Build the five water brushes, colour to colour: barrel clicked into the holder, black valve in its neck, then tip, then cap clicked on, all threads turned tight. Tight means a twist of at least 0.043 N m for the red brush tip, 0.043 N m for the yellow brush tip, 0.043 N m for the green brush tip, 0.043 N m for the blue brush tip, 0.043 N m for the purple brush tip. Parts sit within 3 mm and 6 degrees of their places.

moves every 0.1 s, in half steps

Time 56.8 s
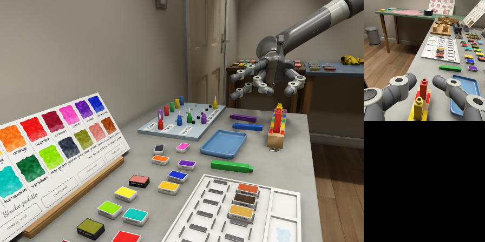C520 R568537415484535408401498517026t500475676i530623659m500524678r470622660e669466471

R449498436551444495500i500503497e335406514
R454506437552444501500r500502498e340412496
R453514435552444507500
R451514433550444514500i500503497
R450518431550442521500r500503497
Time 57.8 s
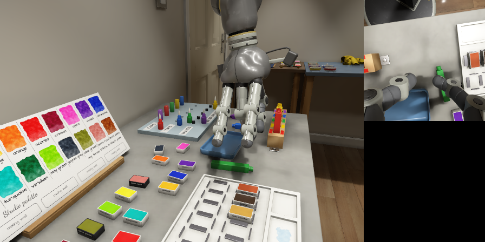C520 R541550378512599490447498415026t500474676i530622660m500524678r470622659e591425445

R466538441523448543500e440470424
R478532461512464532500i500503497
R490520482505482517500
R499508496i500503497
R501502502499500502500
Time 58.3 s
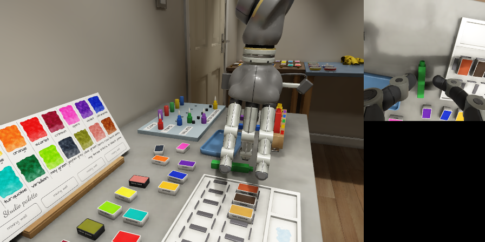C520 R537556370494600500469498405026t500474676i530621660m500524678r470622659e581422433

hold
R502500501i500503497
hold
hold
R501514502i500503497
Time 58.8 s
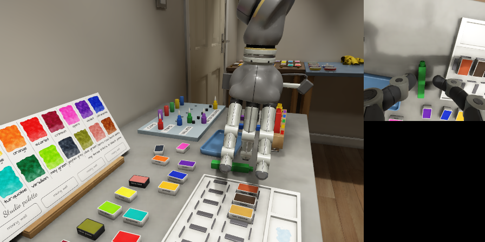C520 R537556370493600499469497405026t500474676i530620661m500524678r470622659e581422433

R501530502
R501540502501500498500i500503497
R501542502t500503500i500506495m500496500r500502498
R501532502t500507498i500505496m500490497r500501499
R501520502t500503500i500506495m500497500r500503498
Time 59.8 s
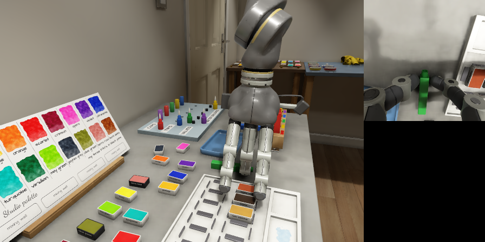C520 R537566371495600500469498405018t500479675i530622659m500520678r470624657e576428432

Rt500502501m500496500
Rt500503501
R500502500500498500500t500504501i500503497m500494500
Rt500502500m500499500
R500500500498502501500t500511495i500501499m500483492r500497503
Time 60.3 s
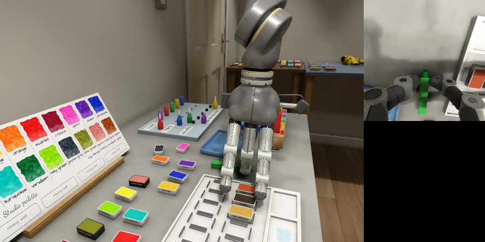C520 R537566371495600500469498405013t500481676i530621660m500518679r470624657e576428432

R500484500498504499500t500522489i500498502m500466481r500493506
R503464503496504495500t500531483i500494505m500454471e522488516
R508446520491514478500t500529484i500492506m500456472r500492506e535502542
R516438539483526457500i500492506r500492506e543518558
R521434550473534443500i500494504m500456472r500492506e547532565
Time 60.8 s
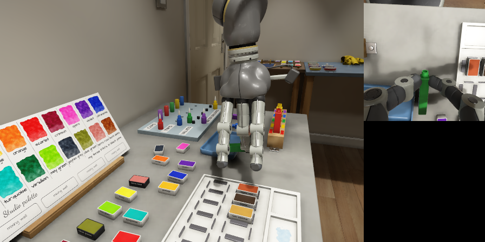C520 R540554376516598490455498411009t500484674i530610669m500516677r470614666e583428440

R529432556465540438500i500498502r500492505e547544565
R533432561459544439500r500492505e552552568
R536434564454548443500i500501499r500492505e560556568
R542438569449550448500i500499500r500492505e573560568
R545442574447552455500i500497502r500493504e592560569
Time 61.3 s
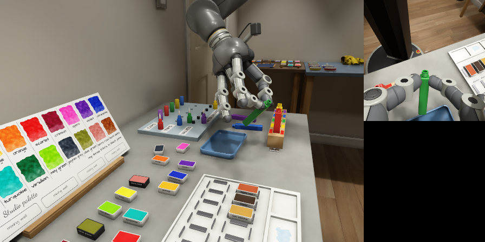C520 R550535393544566439420497440009t500484674i530607671m500516677r470602673e600441459

R548446577447554462500i500495503r500496502e612560567
R553450578447556470500e628552558
R555456578450558479500i500498501r500498501e638536544
R556460575456558484500i500498501r500498501e643528530
R558470575462558491500e642506514
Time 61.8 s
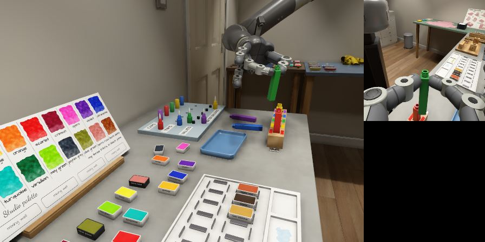C520 R564521413509522403400499490009t500484674i530603673m500516677r470598675e636452472

R558484576468562497500e644502501
R558510575475562501500i500498501r500499500
R556538569482558501500
R540566551490542501500
R523584529498524499500i500498501r500498501
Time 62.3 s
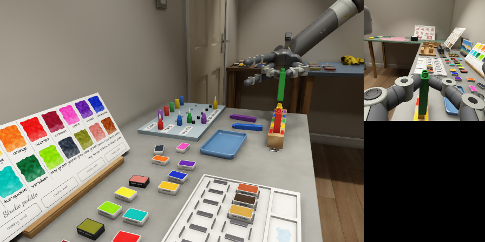C520 R576530430461505408408500539009t500484674i530601674m500516677r470597676e671458470

R508578512499512498500
R503556503
R502530501
R500510500
hold
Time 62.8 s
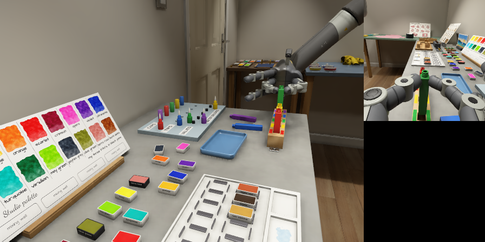C520 R577540431458505409409500542009t500484674i530600675m500516677r470595677e672468471

hold
R501508498502504501500
R503516495503508503500
R503516497502506501500
R502516499
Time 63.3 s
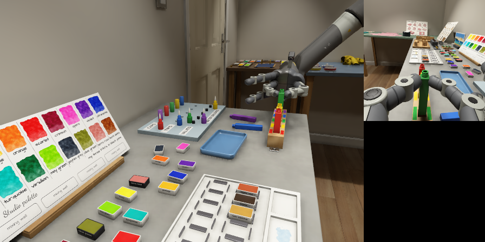C520 R577543431454506411411499546009t500484674i530599675m500516677r470595677e674469470

R499516498
R499514498
R500508500
R501502502
hold
hold
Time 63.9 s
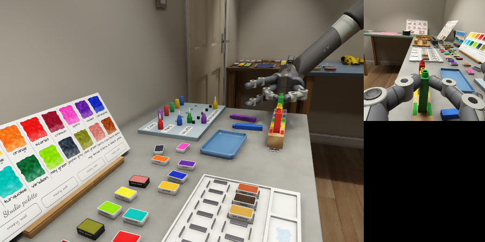C520 R577546431455506411411499545009t500484674i530599675m500516677r470595677e674471470

R500508500
R500516500
R500522500
R499526498
R500524500
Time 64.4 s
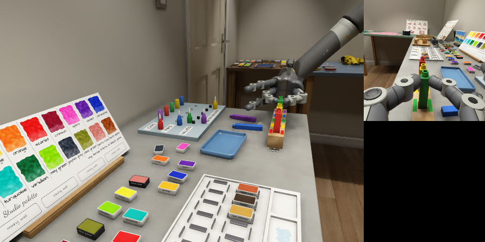C520 R577549430454505411411499546009t500484674i530599675m500516677r470595677e673473470

R502528499
hold
hold
R500512500
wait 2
R500504500
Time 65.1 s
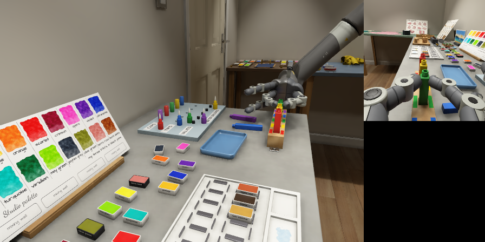C520 R577551431454505411411499546009t500484674i530599675m500516677r470595677e672475470

R500496500t500522489i500499500m500465481
R500496500502498499500t500508497m500487495
Rt500499500i500501500m500501500
Rt500498500i500501500m500502500
R500494500498502501500t500497500m500502500
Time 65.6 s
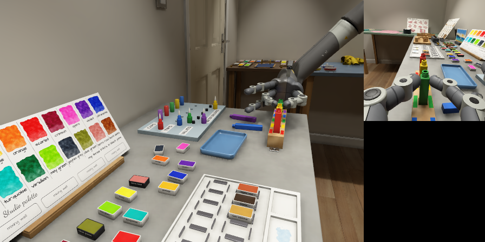C520 R577551431455507411411499545013t500482675i530600675m500518678r470595677e672474470

R505482511t500497500m500502500
R510466520t500497500m500502500
R511446522502500499500i500503498m500502500r500504498
R507436515507502496500t500496500i500513492m500503500r500517491
R496448507523512487500t500496501i500514491m500503500r500523486
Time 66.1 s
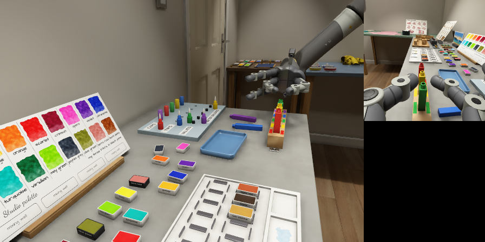C520 R579539435454509412411499546020t500478675i530603673m500521678r470600674e676463469

R485470500539522478500i500515490m500503500r500520487e533378471
R480486498546528472500i500512490r500512491e521362460
R479496498547530467500t500498500i500511491r500509493e499358454
R477502499543532464500r500506495e477360451
R475504499541532463500t500499500i500505496r500504496e453366447
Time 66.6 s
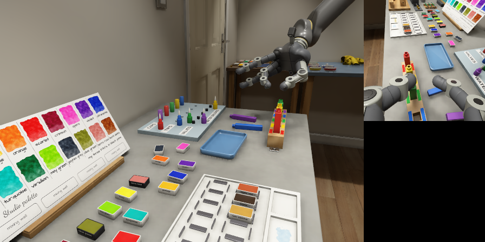C520 R574537435444554438425499567026t500474676i530622659m500524678r470623659e677427459

R474508497539532461500r500502498e428374447
R472512496537534462500e399382442
R472512498531532464500e384398439
R476512497524528468500e379418438
R479510498519524471500e389438442
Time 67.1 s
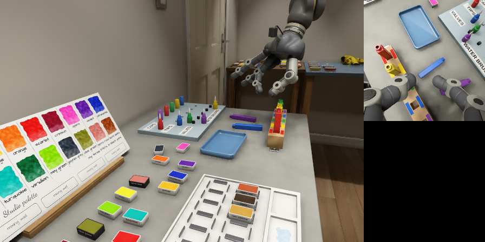C520 R567540435456586474448499586026t500474675i530625657m500524678r470625657e650398443

R482508501516520476500e402454446
R483508499511518480500e409466448
R485508498509518481500e413472447
R485508498509516483500
R483508499507516483500
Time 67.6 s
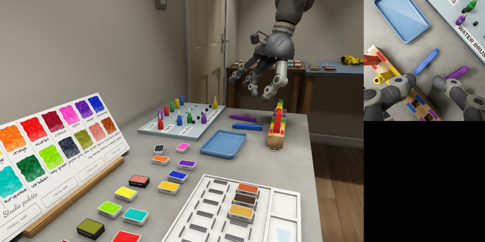C520 R563543435470595490464498593026t500474675i530625657m500524678r470625657e626389430

R484508501506516484500e429492450
R485508500506516484500e437496456
R485510500506518484500e437500456
R484512501506520484500
R482514501505522482500
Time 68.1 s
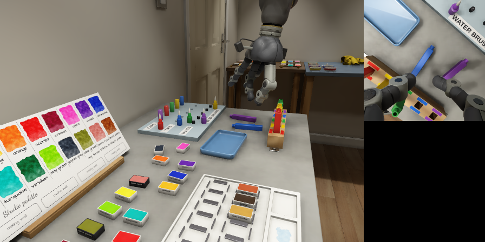C520 R558546436484599498481499598026t500474675i530625657m500524678r470625657e608389418

R477516501502524480500
R471520500502532480500
R461528503502544479500
R457532502500548479500
R461532503500546485500
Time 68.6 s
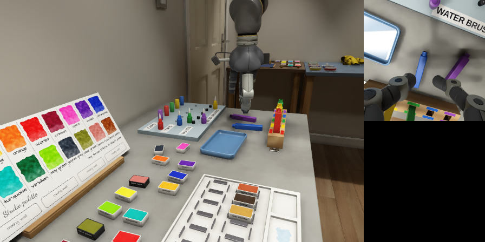C520 R550552436503600501516499599026t500474675i530625657m500524678r470625657e586397406

R472526504500536494500
R488514502502518499500
hold
hold
R500498500500498500500
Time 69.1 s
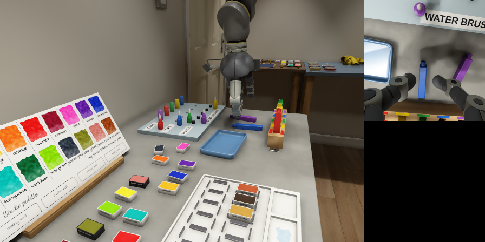C520 R546556437506600501533497594026t500474675i530625657m500524678r470625657e581402405

hold
R500500500
R502506499
R502520499
R500532500
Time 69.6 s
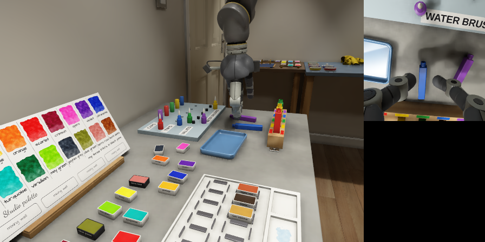C520 R546558437506600501532497595026t500474675i530625657m500524678r470625657e579403405

R500540500
R500540500t500501500m500499500
R500530500t500510497i500496503m500485495r500496503
R500516500t500501500i500500499m500499500r500500501
R500506500t500512496i500497503m500483494r500497503
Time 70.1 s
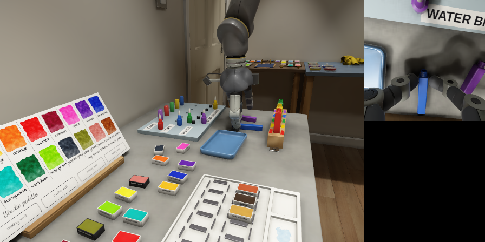C520 R546567437506600501532497595014t500479674i530622659m500516675r470622659e575409408

Rt500517493i500494505m500476489r500493505
Rt500513495m500481492
Rt500511497i500492506m500485495r500492506
Rt500516494i500492506m500478490r500492505
R502500499500498500500t500525488i500492505m500464479r500492505
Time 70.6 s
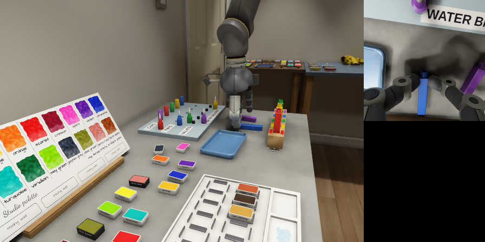C520 R546567437506600501532497595010t500481674i530614665m500515676r470614665e575409408

Rt500527486i500492505m500461476r500492505
R500500500t500528486i500492505m500460475r500492505
R500492500500502500500i500492505m500460476r500493504
R500472500i500492505r500493504
R500446500i500492504r500493504
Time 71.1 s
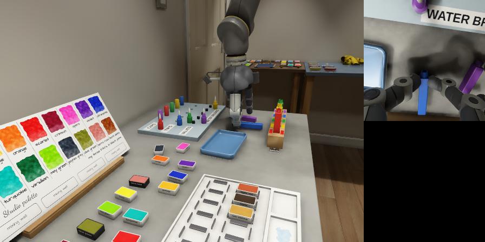C520 R546564437506600501532497595009t500482674i530602673m500515675r470602672e576407407

R500418500
R502400499r500495503
R502392499i500497501
R513398500493494496500
R540414501478480490500
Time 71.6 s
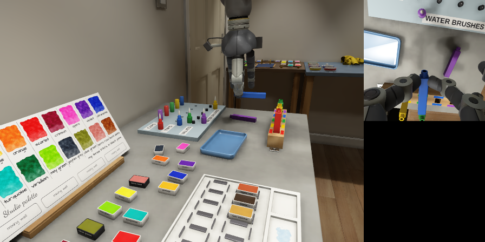C520 R547538436506600499530499595009t500482674i530595676m500515675r470595676e591391400

R564438498465468488500
R575472492455462490500
R575500486448460495500
R568514482440458503500
R561516480438460515500
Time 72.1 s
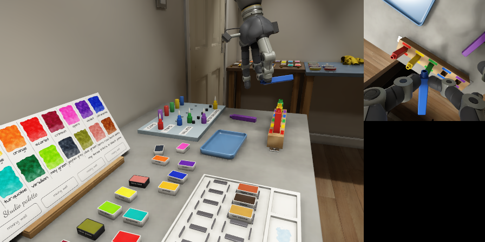C520 R566531432518591463496538592009t500482674i530595676m500515675r470595676e600391415

R552514480439464527500
R544512480438470537500
R534510488439474547500
R524506497442480557500
R520502502447486566500
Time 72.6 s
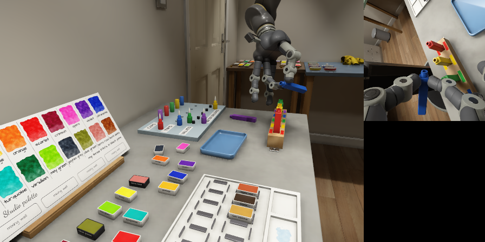C520 R577533428504563423451569554009t500482674i530595676m500515675r470595676e611406443

R514500512453492575500
R512500526460500581500
R513502538466508583500
R516508545475514583500
R517518551482516579500
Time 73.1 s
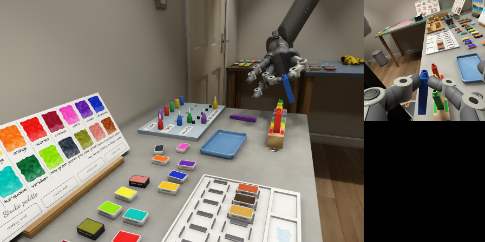C520 R580532435470523407411528535009t500482674i530595676m500515675r470595676e640432467

R516530545488516564500
R511544528493512538500
R503542510496506516500
R498524501499502504500
R500506500
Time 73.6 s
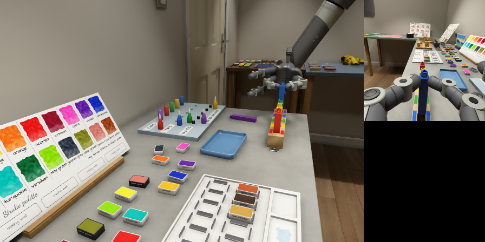C520 R582540442458505409409500542009t500482674i530595676m500515675r470595676e653454473

hold
hold
R501508498502502499500
R501518498502506501500
R502520499
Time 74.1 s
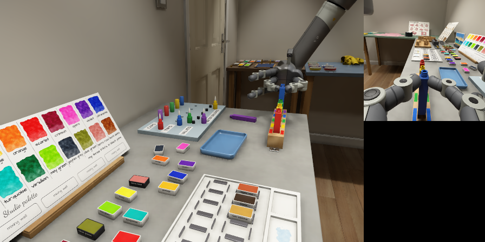C520 R582542442456506410410499544009t500482674i530595676m500515675r470595676e654454473

R500516500
R500514500
R500514500
hold
hold
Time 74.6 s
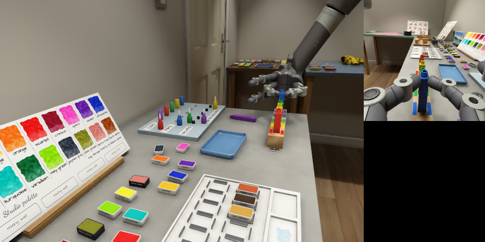C520 R582546442455506411411499545009t500482674i530595676m500515675r470595676e654458473

R499500498
hold
R500502500
R500508500
R500516500
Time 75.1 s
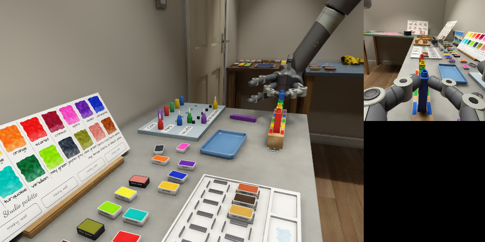C520 R582547442455506411411499545009t500483674i530595676m500515675r470595676e654458473

R500522500
R500524500t500526487m500459475
R502524499
R502528499
R499524498
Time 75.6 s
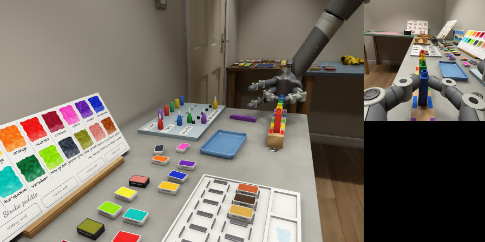C520 R582551442455505411411499545009t500482674i530595676m500514675r470595676e653463474

hold
hold
R502504499
R502498499t500521490m500468483
R500498500502498499500t500507498m500488496
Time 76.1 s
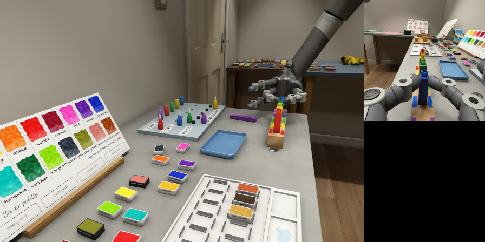C520 R582551442455506411411499545009t500482674i530595676m500515676r470595676e654462474

Rt500499500m500501500
Rt500498500m500502500
R502496501500502500500t500498499
R505484511
R510466518
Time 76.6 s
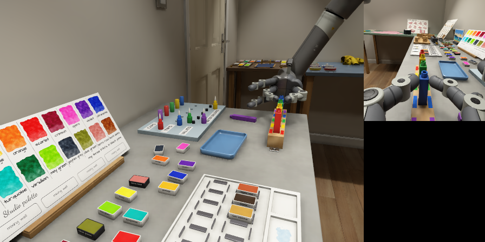C520 R582549443455506411411499545015t500479674i530595676m500517676r470595676e654461474

R511448517501498496500i500502499m500501500r500502499
R509436510500496485500t500497501i500515492m500504501r500515491
R507436494502488464500t500496502i500517491m500505502r500517491
R506444479503480441500t500495502i500517490m500505502r500516490
R505466475509480426500i500515489r500515489
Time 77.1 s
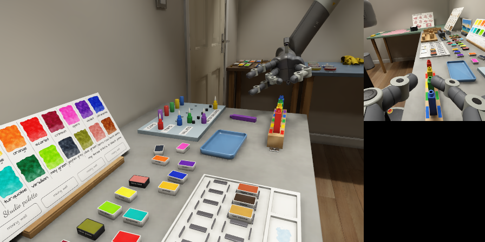C520 R585534443466519408410523538022t500476675i530610668m500522678r470611668e647438469

R505486482516484420500i500513490m500502500r500513490
R505498490524490420500i500510492
R502506499531496422500m500501500r500505496
R498512509536504426500i500503498
R493514517543510429500r500501499
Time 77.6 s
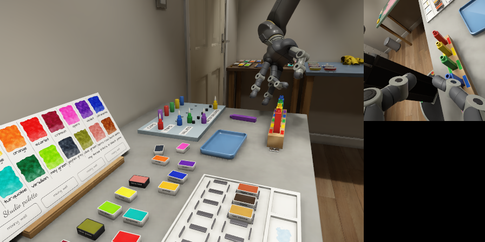C520 R587534442498554416446571546026t500474675i530624657m500523678r470623659e621416455

R484516524549516433500
R474516531553522440500
R463518536558528449500
R451518540563536458500
R439516539564542468500
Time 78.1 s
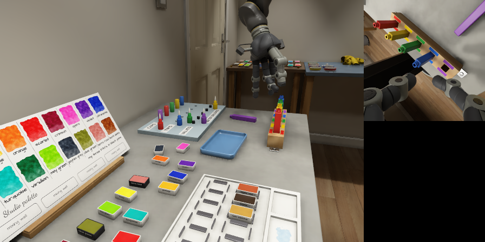C520 R579540451519584449501552586026t500474675i530625657m500524678r470623658e600405435

R426514539563546479500
R416518532560548490500
R409524523555548502500
R412538514545544510500
R420550505536536514500
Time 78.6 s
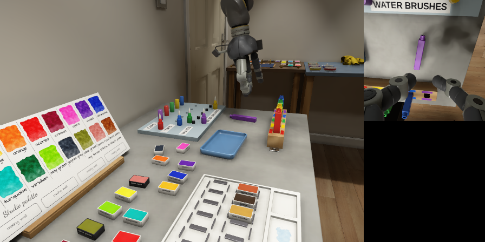C520 R556546460512599489545504589026t500474675i530625657m500524678r470623658e586403416

R447554503522524512500
R475550501511512507500
R494532500505504503500
R499512498
hold
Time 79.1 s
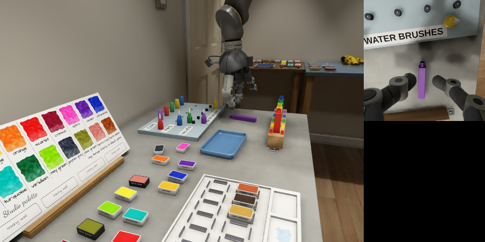C520 R548556460507600499555497583026t500474675i530625657m500524678r470623658e579408414

hold
R502516499
R502530499501498502500
R502540499501496502500
R502542499t500503500m500497500
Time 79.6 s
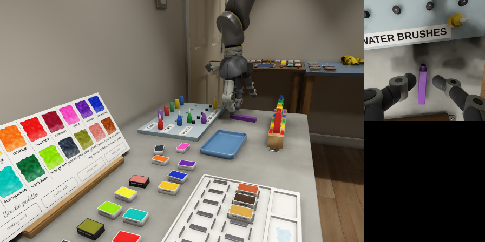C520 R549562460506600499554497584026t500474675i530625657m500524678r470623658e578411416

R501534498t500506498i500499501m500489496r500500499
R499520498t500502500i500500499m500497500r500501499
R500508500t500508498i500499501m500488496r500500499
Rt500516494i500496504m500477490r500499501
Rt500512496i500492506m500482493r500494505
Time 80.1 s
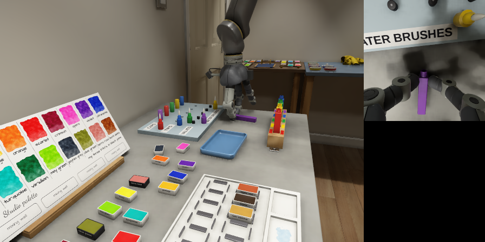C520 R549567460506600499554498584011t500480674i530622660m500514676r470619662e576414418

Rt500509497i500490508m500488496r500492506
Rt500509497m500488495
R500500500500498500500t500519493i500492505m500473487
Rt500528486i500496503m500460476r500496503
Ri500496503m500460475r500494504
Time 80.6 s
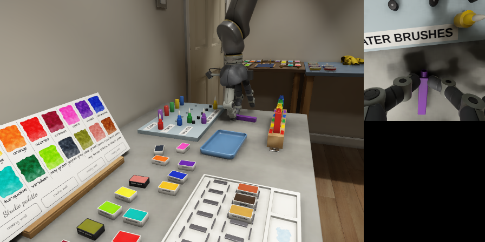C520 R549567460506600499553498585009t500482674i530609669m500514676r470611668e576414418

R500498500500502500500t500528486i500494503m500459475
R502482499i500498501r500498501
R506460500498498499500i500499500r500498501
R525438494488486495500i500496502r500498501
R545428491475472493500r500496502
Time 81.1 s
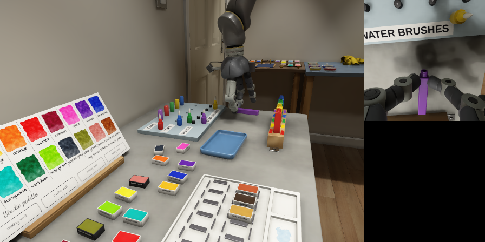C520 R551559459507600496550500587009t500482674i530606671m500514676r470605672e580408417

R568436484460458493500i500494503r500496502
R581450478451448496500i500495502r500496502
R580462474445446504500i500496502r500496502
R572468470439448512500i500495502
R564470468438450523500
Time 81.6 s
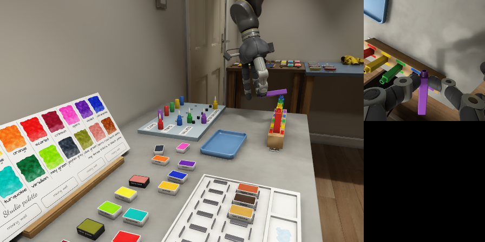C520 R571545452516590459506541591009t500482674i530598675m500514676r470600674e597405432

R556468471437456534500r500497501
R548466473437462542500
R541466477440466551500
R533466484444474563500r500497501
R525466493448484570500
